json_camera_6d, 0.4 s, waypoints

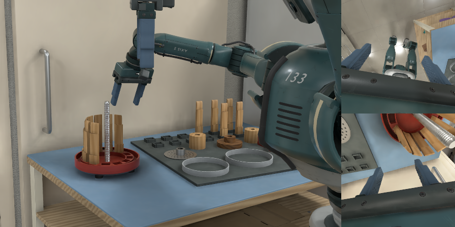R -138 -39 1592, -29 85 43, -81 2 -58, 69. L -41 -94 838, -2 98 22, -10 -22 97, 110. Base. Camera 508, 2 -98 -22
{"right": {"position": [-0.138, -0.039, 1.592], "rotation": [0.505, 0.522, -0.688, -0.813, 0.021, -0.581], "gripper": 0.069}, "left": {"position": [-0.041, -0.094, 0.838], "rotation": [-0.995, 0.003, -0.098, -0.096, -0.221, 0.971], "gripper": 0.110}, "base": [0.000, 0.000, 0.000]}

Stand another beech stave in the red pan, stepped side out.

{"right": {"position": [-0.126, -0.047, 1.633], "rotation": [-0.048, 0.417, -0.908, -0.986, -0.166, -0.024], "gripper": 0.069}, "left": {"position": [-0.041, -0.094, 0.838], "rotation": [-0.995, 0.003, -0.098, -0.096, -0.221, 0.971], "gripper": 0.110}, "base": [0.000, 0.000, 0.000]}
